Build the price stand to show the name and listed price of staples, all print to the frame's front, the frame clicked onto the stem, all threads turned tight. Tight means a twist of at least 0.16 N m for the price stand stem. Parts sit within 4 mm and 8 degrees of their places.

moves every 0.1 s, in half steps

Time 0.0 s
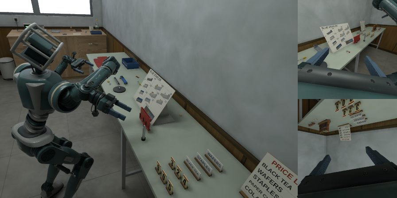C530 R485623429591533476515527595110e453598514 L390646610589518458455525414110e297693610

hold
R500496500 L500496500
R500488500e500488500 L500488500e500488500
R500476500e500474500 L500476500e500476498
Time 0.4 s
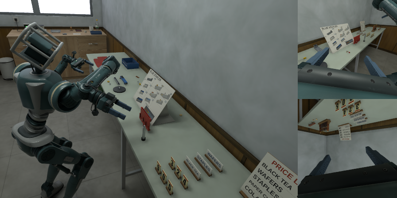C530 R485622429591533476515527595110e453598514 L390645610589518458455525414110e297692610

R500464500e500462500 L500464500e500464498
R500454500e500458500 L500456500e500456502
R500444500e498454502 L500446500e503450506
R500450500e498456500 L500450500e501452504
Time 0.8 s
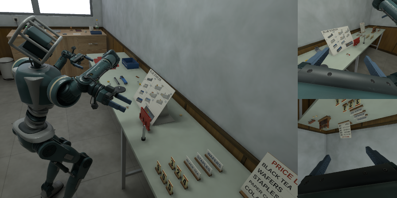C530 R485611429591533476515527595110e453589514 L390635610589518458455525414110e297683610

R500456500e500456500 L500454500e500456502
R500460500e500458500 L500458500e500458500
R500458500e500458500 L500456500e500458500
R500456500e500458500 L500456500e500458500
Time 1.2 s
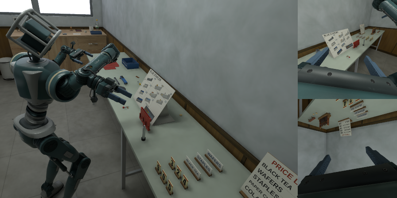C530 R485603429591533476515527595110e453580514 L390625610589518458455525414110e297674611

R500458500e500458500 L500460500e500458498
R500460500e500458500 L500460500e500458498
R500460500e500458500 L500458500e500458498
R500456500e500456500 L500454500e500456500
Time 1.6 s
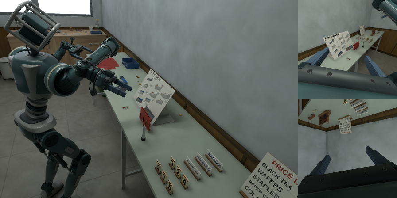C530 R485594429591533476515527595110e453571514 L390617610589518458455525414110e297665611

R500456500e500456500 L500458500e500456500
R500458500e500456500 L500460500e500458498
R500456500e500456500 L500458500e500456500
R500456500e500456500 L500456500e500456500
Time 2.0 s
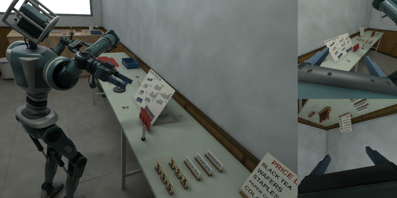C530 R485584429591533476515527595110e453562514 L390608610589518458455525414110e297656611

R500462500e502458500 L500460500e498458498
R500472500e504460497 L500470500e497464492
R500482500e502474498 L500482500e497478494
hold
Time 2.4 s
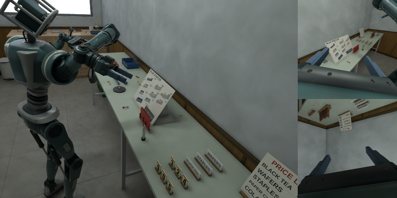C530 R485579429591533477515527595110e453554514 L390602610589518458455525414110e297648610

hold
hold
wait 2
R500500500
R500500498
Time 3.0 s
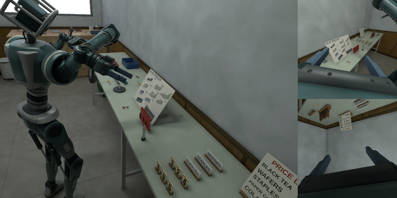C530 R485579429591533477515527595110e453554514 L390602610589518458455525414110e297648610

R499502496500504502500
R501502492500506502500
R500504490499510504500
R499506486499512506500
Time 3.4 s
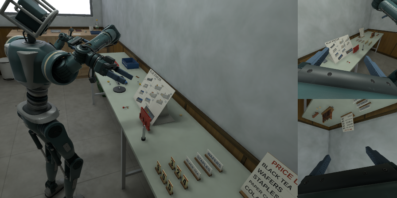C530 R485580428590535473518528594110e454556515 L390602610589518458455525414110e297648610

R499506482499514506500
R498506478497518507500e514528510
R497506474495522507500e515536514
R497506470495524507500e517540515
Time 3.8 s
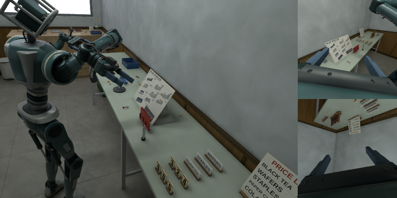C530 R485581423583538459530531590110e456561517 L390602610589518458455525414110e297648610

R494502469495528505500e515542514
R492498465493530505500e515546516
R490494465491532504500e515552516
R487490464488534502500e515554514
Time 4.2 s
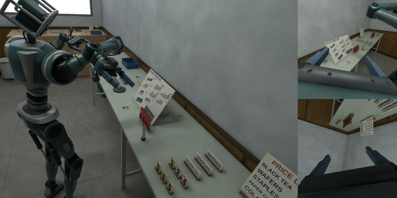C530 R483581415571538440548537580110e459570520 L390602610589518458455525414110e297649610

R487484464486536499500e515560514
R485478462483538495500e514566512
R481470465478538492500e512568510
R480460471474538491500e511576506
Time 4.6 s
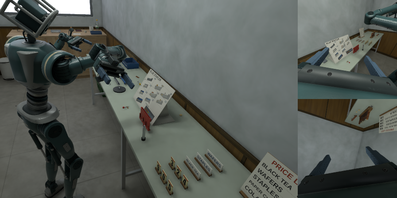C530 R480575408553525419568544558110e462583522 L390602610589518458455525414110e297648610

R482452477471538487500e509580504
R483444483466536482500e508580499
R482436491462532479500e505586493
R484428503455528476500e501588492
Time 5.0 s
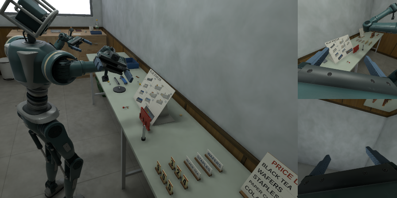C530 R477563406533497406585544528110e464600522 L390602610589518458455525414110e297648610

R489424516450524472500e496592489
R494420532448518471500e494594477
R496418547444512470500e491596471
R504420564437504469500e484594470
